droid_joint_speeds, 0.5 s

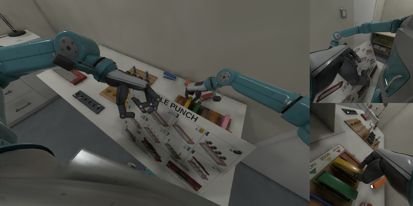R joints 86 23 -92 69 103 -47 -38, 575 -43 66, 0 0 -100, 26 96 0, 7, tips 17 27 124, 18 54 125, 7 45 63. L joints 87 71 -71 139 125 -51 20, 272 103 284, -57 -42 -71, -59 81 0, 19, tips 17 -23 106, 17 -71 108, 6 -44 74. Torso joints 268. Base. Camera 154 24 534, 56 20 -80, 33 -94 0

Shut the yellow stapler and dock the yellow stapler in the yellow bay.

[-0.08, -0.06, 0.03, -0.15, 0.02, 0.01, -0.13, 1.00, 0.000, 0.000, 0.000, 0.000, 0.000, 0.000, 0.000, 0.000, 0.000, 0.00, 0.00, 0.00, 0.00, 0.00, 0.00, 0.00, 0.80, 0.000, 0.000, 0.000, 0.000, 0.000, 0.000, 0.000, 0.000, 0.000, 0.000, 0.000, 0.000, 0.000]
